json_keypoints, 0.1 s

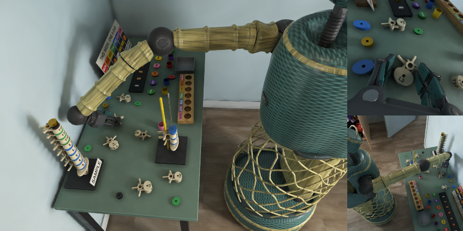R 888 -178 34, -43 -48 -76, -75 66 1, 60. Base. Camera 567 698 1063, 0 -64 -77, -99 8 -7
{"arm": {"points": [939.6, -120.6, 125.7, 917.9, -204.7, 33.7, 858.0, -151.8, 34.3]}, "base": [0.0, 0.0, 0.000]}

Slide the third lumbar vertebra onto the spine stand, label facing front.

{"arm": {"points": [939.8, -120.7, 125.2, 908.8, -196.5, 33.3, 867.6, -160.2, 33.7]}}
